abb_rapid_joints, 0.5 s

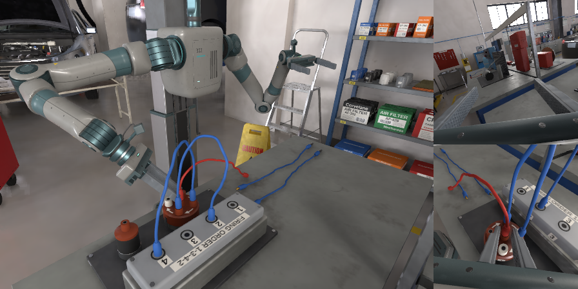R joints 109 109 -126 113 112 -39 -50, 445 -528 123, 58 44 -69, 60 -80 -1, 25. L joints 13 31 19 144 -119 68 -4, 553 268 379, 85 -52 -7, -52 -85 -10, 128. Torso joints 732. Base. Camera 913 -937 573, -55 71 -44, 79 62 1
T_ROB_R: MoveAbsJ [108.9,109.0,-126.2,113.2,111.9,-38.5,-49.7], vmax, fine, tool0;
T_ROB_R: g_MoveTo 25.4;
T_ROB_L: MoveAbsJ [13.1,31.4,19.2,144.0,-118.6,67.7,-4.0], vmax, fine, tool0;
T_ROB_L: g_MoveTo 128.0;
Set_torso [731.7];
Set_base [0.0,0.0,0.0];

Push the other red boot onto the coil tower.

T_ROB_R: MoveAbsJ [102.2,110.7,-104.7,120.2,99.6,-60.4,-22.6], vmax, fine, tool0;
